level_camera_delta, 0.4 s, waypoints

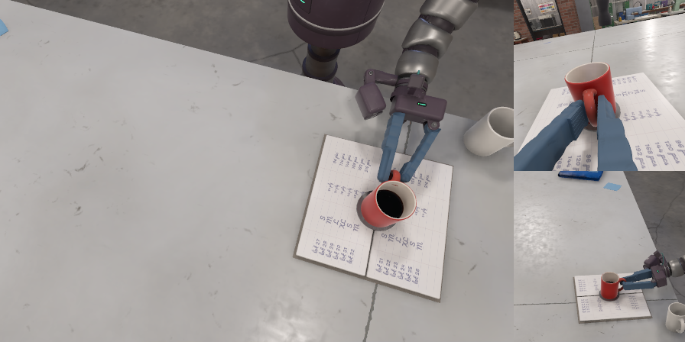R 246 620 216, -29 27 -92, -95 1 31, 18. Camera 1573, -4 93 35, 100 5 0

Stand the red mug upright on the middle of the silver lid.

R499499506500500500515
